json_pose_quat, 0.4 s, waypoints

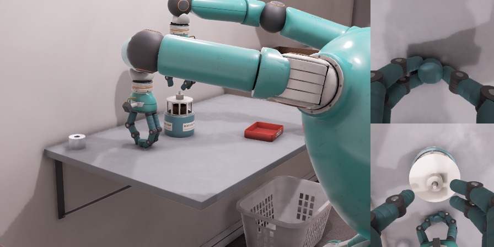R 599 19 894, 1 0 -100, -100 1 -1, 43, tips 0 -31 145, 12 29 146, -12 29 146. L 596 182 749, 1 -1 -100, 100 8 0, 18, tips 0 18 144, 12 -19 146, -12 -16 146. Base. Camera -360 1195 1206, 60 -75 -28, -78 -62 2
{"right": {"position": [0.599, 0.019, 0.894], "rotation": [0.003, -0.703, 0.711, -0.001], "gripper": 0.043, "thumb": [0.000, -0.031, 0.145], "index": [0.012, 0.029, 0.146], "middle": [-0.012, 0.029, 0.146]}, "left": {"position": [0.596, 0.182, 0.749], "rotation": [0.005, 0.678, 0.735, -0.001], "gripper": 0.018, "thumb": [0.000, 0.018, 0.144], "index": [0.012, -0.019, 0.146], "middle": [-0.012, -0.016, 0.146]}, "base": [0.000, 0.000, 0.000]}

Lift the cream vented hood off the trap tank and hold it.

{"right": {"position": [0.597, 0.017, 0.868], "gripper": 0.044, "index": [0.012, 0.030, 0.146], "middle": [-0.012, 0.030, 0.146]}, "left": {"position": [0.597, 0.182, 0.745], "gripper": 0.023, "thumb": [0.000, 0.021, 0.144], "index": [0.012, -0.022, 0.146], "middle": [-0.012, -0.020, 0.146]}}
